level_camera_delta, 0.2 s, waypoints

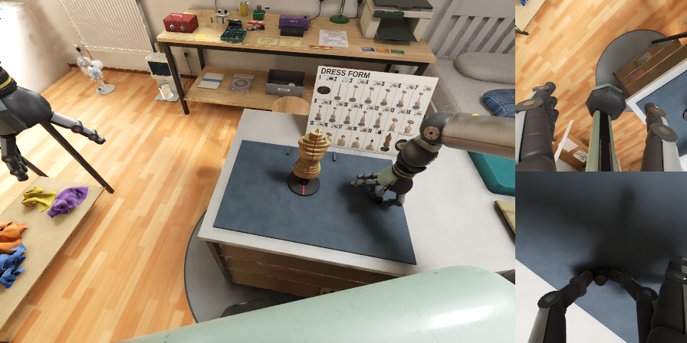R 416 651 388, 0 100 0, -67 0 74, 21, tips 0 -21 145, 23 99 132, 0 18 147, -23 98 133. L -426 347 324, -1 100 1, 82 0 57, 126, tips 0 76 145, 23 -74 147, 0 -74 147, -23 -74 147. Base. Camera 678, 0 79 61, 100 0 0

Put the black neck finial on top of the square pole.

R499496500500499500483t500506497i500496503m500489495r500497502 L500500500 B500500500
